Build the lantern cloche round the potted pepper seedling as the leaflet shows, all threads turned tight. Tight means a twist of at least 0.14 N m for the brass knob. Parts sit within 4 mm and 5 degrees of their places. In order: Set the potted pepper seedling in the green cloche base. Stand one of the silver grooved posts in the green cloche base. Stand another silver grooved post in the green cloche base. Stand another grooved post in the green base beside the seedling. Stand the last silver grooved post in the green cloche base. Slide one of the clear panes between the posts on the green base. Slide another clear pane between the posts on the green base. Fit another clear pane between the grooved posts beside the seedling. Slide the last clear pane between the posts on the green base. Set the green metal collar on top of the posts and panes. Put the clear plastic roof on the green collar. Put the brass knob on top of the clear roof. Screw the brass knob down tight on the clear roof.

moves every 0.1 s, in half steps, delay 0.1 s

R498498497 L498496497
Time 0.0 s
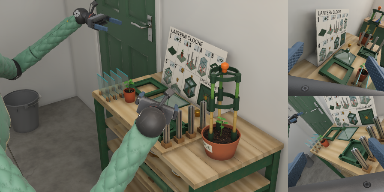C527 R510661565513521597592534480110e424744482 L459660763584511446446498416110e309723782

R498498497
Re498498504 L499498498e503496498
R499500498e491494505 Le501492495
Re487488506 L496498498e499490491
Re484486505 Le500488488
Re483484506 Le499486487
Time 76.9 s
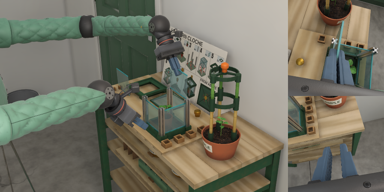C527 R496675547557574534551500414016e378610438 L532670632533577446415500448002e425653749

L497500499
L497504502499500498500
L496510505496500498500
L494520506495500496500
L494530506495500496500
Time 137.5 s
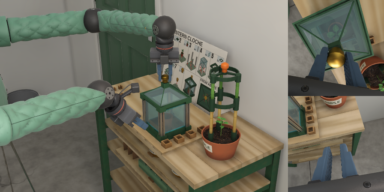C527 R496675547557574534551500414016e378611438 L517672626500600500600500492029e437637723

L497496502500546500500
L497496502500586500500
L497496502500610500500
L497496502500614500500
L497496502500616500500
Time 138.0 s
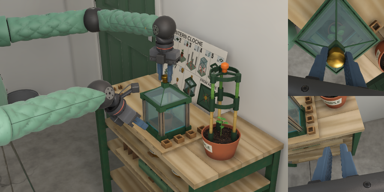C527 R496675547557574534551500414016e378611438 L517672626500600500576500435028e437636723

L497496502500614500500
L497496502500616500500
L497496502500614500500e505510485
L498496501500616500500
L497498499500614500500
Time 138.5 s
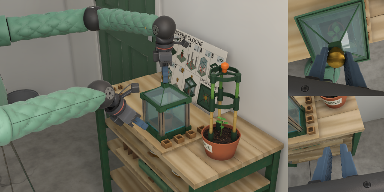C527 R496675547557574534551500414016e378610438 L517672626500600500485500401028e437636723

L496496500500616500500
L497496502500614500500
L497496502500616500500
L497496502500614500500
L497496502500616500500
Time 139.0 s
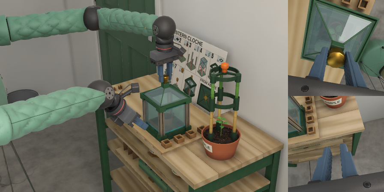C527 R496675547557574534551500414016e378610438 L517672626500600500408500461028e437634724

L497496502500616500500
L497496502500616500500
L498496501500616500500
L498496501500616500500
L496496500500616500500
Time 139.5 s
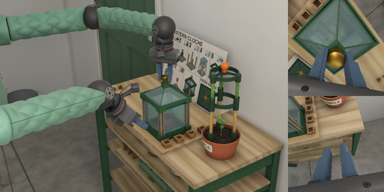C527 R496675547557574534551500414016e378610438 L518672626500600500419500559028e437633724

L496496500500616500500e506512482
L497496502500614500500
L498496501500614500500
L498496501500614500500
L496496500500616500500
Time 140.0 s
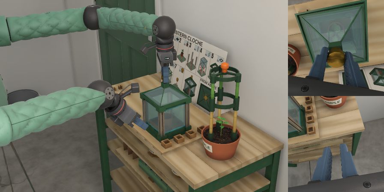C527 R496675547557574534551500414016e378611438 L518672626500600500509500600028e437633724

L497496502500608500500
L497496502500568500500
L497496502500528500500
hold
hold
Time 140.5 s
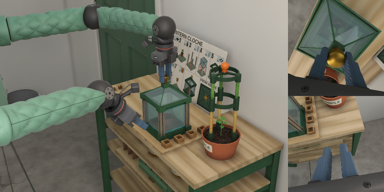C527 R496675547557574534551500414016e378611438 L517672626500600500565500576028e437633724

L498496501500500500510
L498496501500500500509
hold
hold
L497498502500492500500
L497498502500454500500
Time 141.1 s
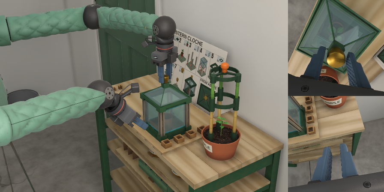C527 R496675547557574534551500414016e378611438 L518672626500600500565500576037e437633724

L497496502500412500500
L496496500500390500500
L496496500500388500500
L497498502500386500500
L498496501500386500500
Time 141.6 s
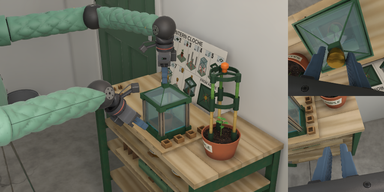C527 R496675547557574534551500414016e378611438 L517672626500600500488500599037e437633724

L498496501500386500500e506512482
L497496502500386500500
L497498502500384500500
L497496502500386500500
L496496500500384500500
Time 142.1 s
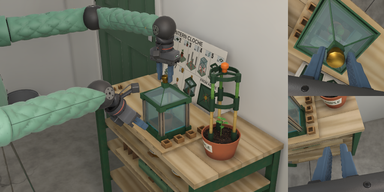C527 R496675547557574534551500414016e378611438 L517672626500600500409500542037e437634723

L497496502502384499500
L498498501502384499500
Re514512501 L498498501500384500500e505514485
L497496499499384498500
L497496502500386500500
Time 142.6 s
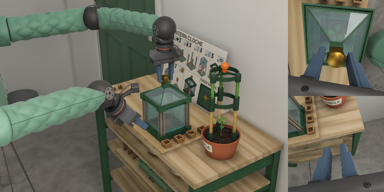C527 R496675547557574534551500414016e378611438 L518672626500600500417500445037e437634723

L497498502500382500500
L497498502500382500500
L496496500500388500500
L496496500500384500500e505516485
L497496502500384500500
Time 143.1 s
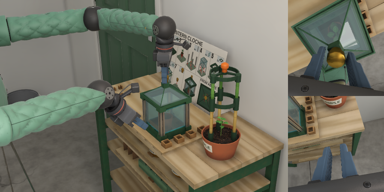C527 R496675547557574534551500414016e378611438 L517672626500600500505500400037e437636723

L498498501500384500500
L498496501500386500500
L496496500500386500500
L497496502500386500500
L497498502500392500500
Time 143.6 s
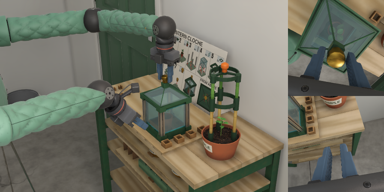C527 R496675547557574534551500414016e378611438 L517672626500600500588500452037e437637723

L498498501500430500500
L498496501500472500500
hold
L496496500500500500495
hold
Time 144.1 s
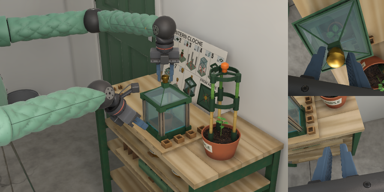C527 R496675547557574534551500414016e378611438 L518672626500600500600500492037e437637723

L497498502500500500495
hold
L497496502500500500495
hold
L496496500500500500495
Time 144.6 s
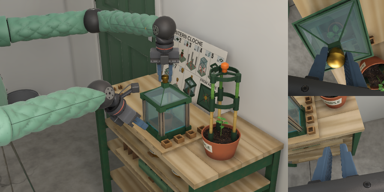C527 R496675547557574534551500414016e378611438 L517672626500600500600500492029e437637723

hold
L498496501500508500495
L498496501500546500504
L497496502500588500500
L496496500499610498500
L497496502500614500500
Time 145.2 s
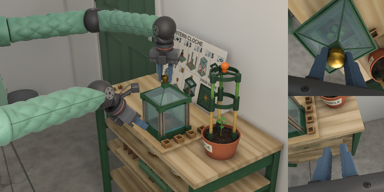C527 R496675547557574534551500414016e378611438 L517672626500600500588500452029e437636723

L498496501500614500500
L498496501499614498500
L497496502500614500500
L497496502500616500500e505510485
L497496502500616500500
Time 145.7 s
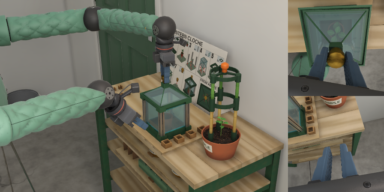C527 R496675547557574534551500414016e378611438 L517672626500600500505500400029e437635723

L497496502500614500500
L497496502500614500500
L497496502500614500500
L497496502500616500500
L497496502500616500500
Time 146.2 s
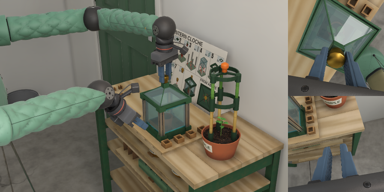C527 R496675547557574534551500414016e378611438 L517672626500600500418500443029e437634723

L496496500500616500500
L497496499500616500500
L498496501500616500500
L497496502500618500500
L497496502500614500500
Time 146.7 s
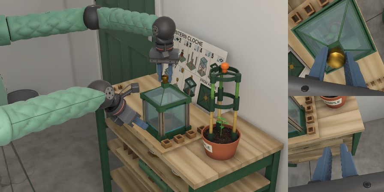C527 R496675547557574534551500414016e378610438 L518673626500600500409500542029e437633724

L497496502500614500500
L497496502500614500500
L497496502500616500500e507508481
L497496502500614500500
L498496501500614500500
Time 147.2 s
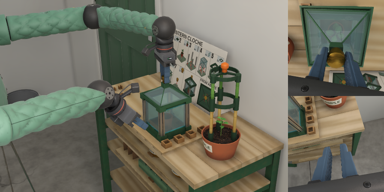C527 R496675547557574534551500414016e378610438 L517673626500600500488500599029e437633724

L496498500500616500500
L496496500500608500500
L497496502500572500504
L498496501500530500500
hold
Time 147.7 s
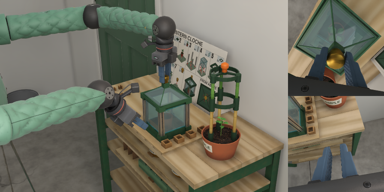C527 R496675547557574534551500414016e378610438 L517673626500600500562500578029e437632724

hold
hold
hold
L498498501500502500517
hold
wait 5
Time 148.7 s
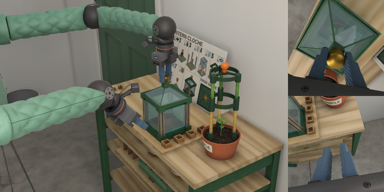C527 R496675547557574534551500414016e378610438 L518673626500600500564500577039e437632724

L496496500
hold
hold
L497488502
L497474502
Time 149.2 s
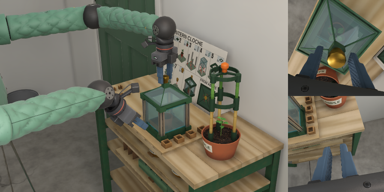C527 R496675547557574534551500414016e378610438 L517672626500600500565500576046e437632724

L495454503501500497500
L490438503500498496500
L475438506495494489500
L453454512491490482500
L439472519487486475500
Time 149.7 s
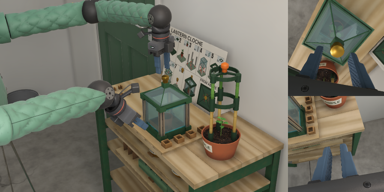C527 R496675547557574535551500414016e378610438 L513660627508600498561497579046e435626730

L433484520485484472500
L430490519485482472500
L427492519485482472500
L427492519485482472500
L427494519484482470500
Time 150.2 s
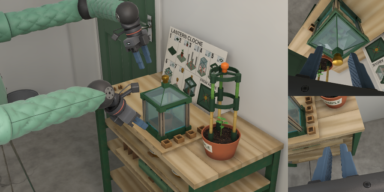C527 R496675547557574534551500414016e378610438 L495657632534593488547494588046e425629751

L430492519487482471500
L436492518487484475500
L450492514490488480500
L467496511494492487500
L480496505496496493500
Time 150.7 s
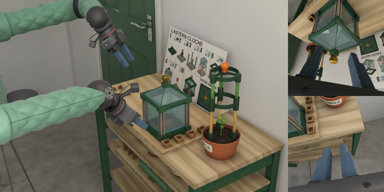C527 R496675547558574534551500414016e378610438 L481656636555583486534494594046e417632763

hold
L496498500500500500500
hold
L497496502
hold
